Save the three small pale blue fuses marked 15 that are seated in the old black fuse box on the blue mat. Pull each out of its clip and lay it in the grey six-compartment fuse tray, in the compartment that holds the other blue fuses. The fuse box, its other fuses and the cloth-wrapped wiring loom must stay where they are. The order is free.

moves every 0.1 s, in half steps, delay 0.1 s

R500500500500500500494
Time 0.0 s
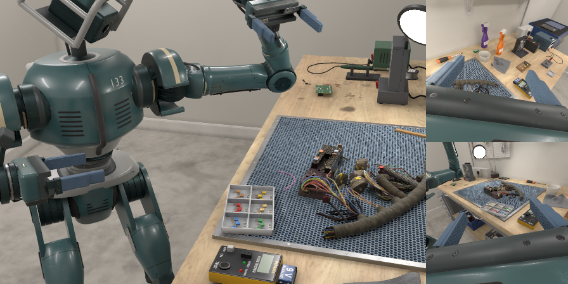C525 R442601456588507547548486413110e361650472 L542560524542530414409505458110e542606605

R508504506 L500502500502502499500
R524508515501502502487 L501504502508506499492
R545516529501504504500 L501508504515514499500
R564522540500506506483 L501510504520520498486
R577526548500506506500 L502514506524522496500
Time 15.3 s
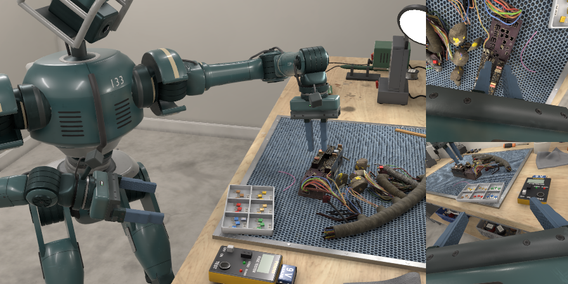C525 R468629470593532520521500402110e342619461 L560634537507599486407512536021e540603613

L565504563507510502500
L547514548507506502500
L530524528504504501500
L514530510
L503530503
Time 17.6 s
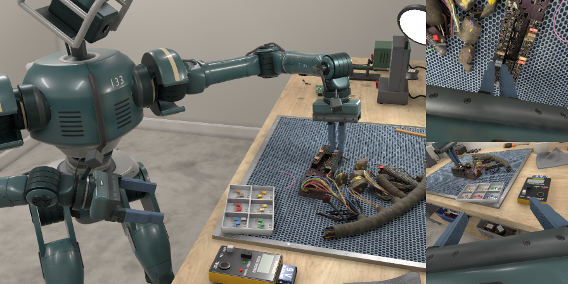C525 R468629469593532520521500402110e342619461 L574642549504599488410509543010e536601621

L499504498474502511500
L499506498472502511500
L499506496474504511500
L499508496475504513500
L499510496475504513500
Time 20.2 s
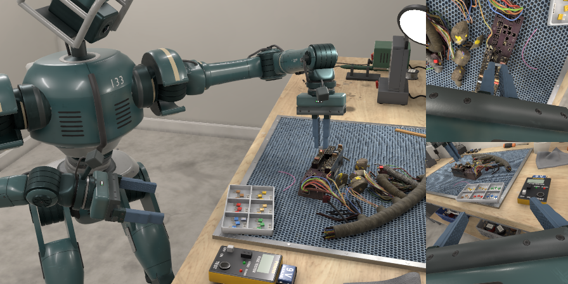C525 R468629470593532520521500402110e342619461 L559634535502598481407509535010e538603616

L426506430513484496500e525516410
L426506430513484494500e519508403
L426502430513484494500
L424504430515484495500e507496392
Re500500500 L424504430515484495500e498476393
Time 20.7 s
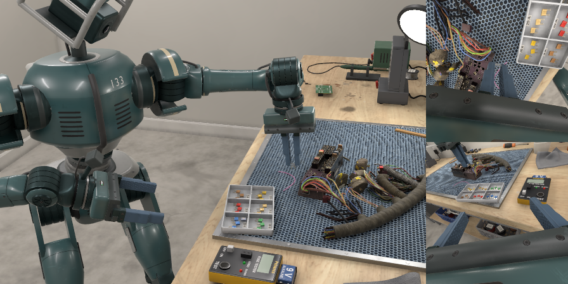C525 R468629469593532520521500402110e342619461 L539634516510599494403511523010e544607592

Re500500500 L424506430513484494500e491462396
L426510430513486494500e482456401
L432516434508490497500e479456416
L436524439504494499500e474456428
L441530444e475478437
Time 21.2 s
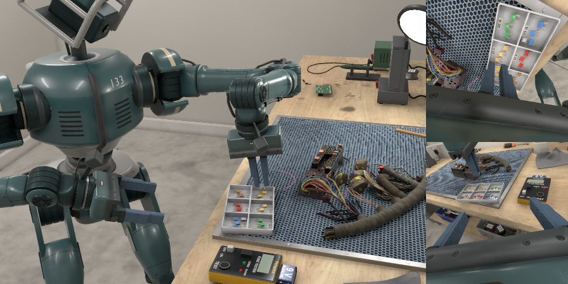C525 R468629469593532520521500402110e342618461 L520637498515599507402514512010e541598565

L447534448e477502444
L463540464e486514463
L481542481
L493536492
L497528499
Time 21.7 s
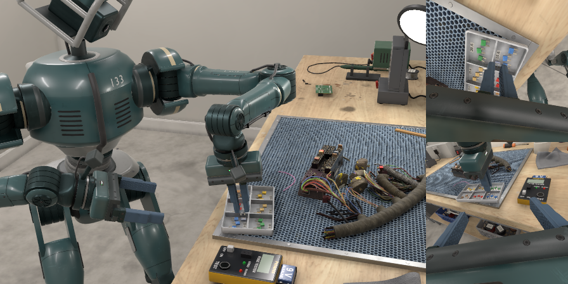C525 R468629470593532520521500402110e342618461 L509647488515599507402514512010e535597552

L500518500
L501512502
L500506500
hold
hold
L500500500500500500510
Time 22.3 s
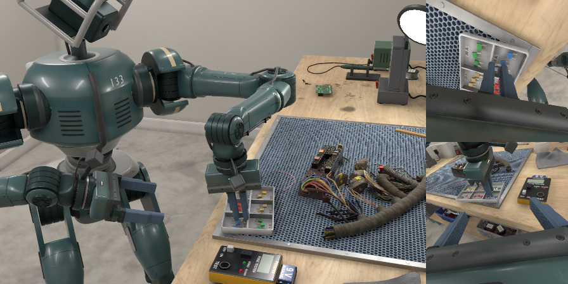C525 R468629469593532520521500402110e342618461 L509651488515599507402514512010e536599552

L500500500500500500507
hold
hold
L503488503
L509470510
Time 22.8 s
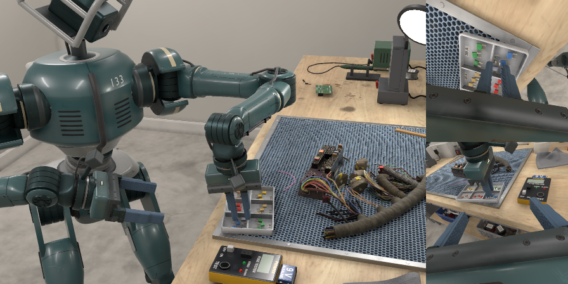C525 R468629469593532520521500402110e342618461 L509651488515599507402514512017e536599552

L518448517500500500504
L528432527
L542436539498504501500e516456554
L558458554497508503500e524470578
L570478565495512504500e526494592
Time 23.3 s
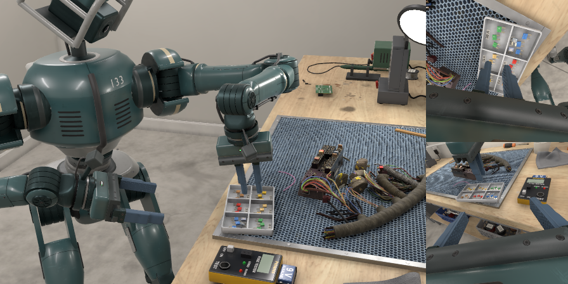C525 R468629469593532520521500402110e342619461 L517637495515599506402514514021e538592559

L573492568495514504500
L576498570497512503500
L576498570497512503500
L576500570497512503500
L574500570495512504500
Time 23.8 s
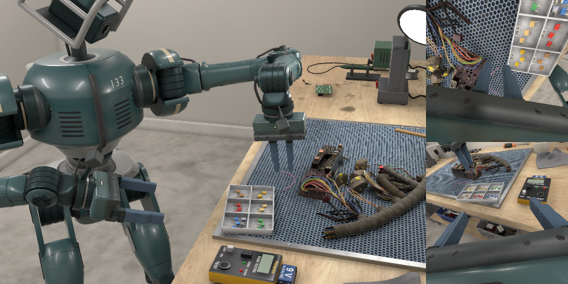C525 R468629469593532520521500402110e342619461 L537635514511599500404511524021e543594584

L573498568494512502500
L575498568494514502500
L576498570497514503500
L576500570497512503500
L573500568497512503500
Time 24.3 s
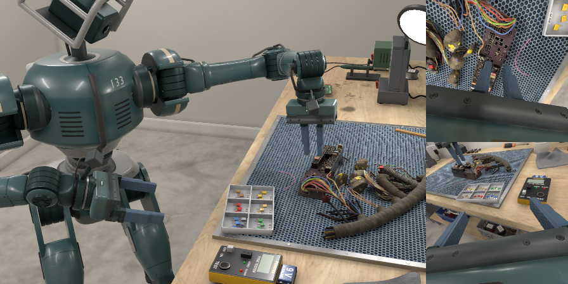C525 R468629469593532520521500402110e342619461 L557634532507600494407509535021e542599606

L571498567496512501500
L561504558496510501500
L543514541496508501500
L525524523
L511532509
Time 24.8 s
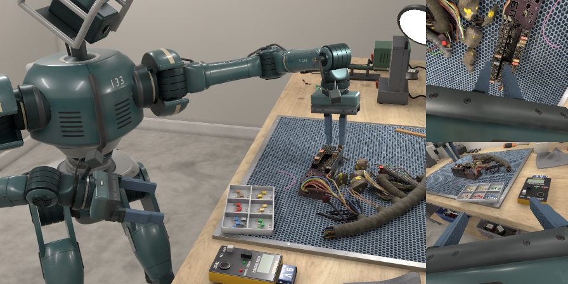C525 R468629470593532520521500402110e342619461 L572636547504599490410508543021e538602617

L503530501
L499522498
L500512500
L500506500
hold
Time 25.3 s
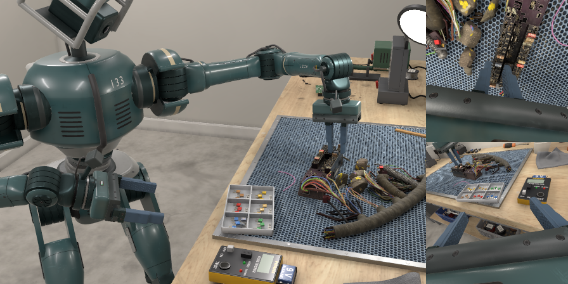C525 R468629469593532520521500402110e342619461 L573642547505599490410509543021e537603619

hold
L498502501500500500497
L498504501500500500494
hold
hold
L502502499500500500485
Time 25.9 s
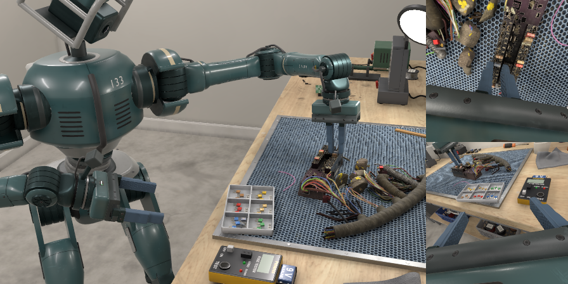C525 R468629469593532520521500402110e342619461 L573642547505599490410509543015e537603619

hold
hold
hold
L501504497494500502500
L501504497485502507500
L501504497478502511500
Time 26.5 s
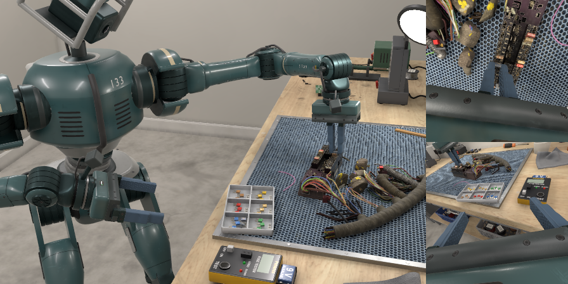C525 R468629470593532520521500402110e342619461 L573642547504599489410509543010e537603619

L501504497472502511500
L501506497472504509500
L501508496472504511500
L501510496474502511500
L501510496474502511500
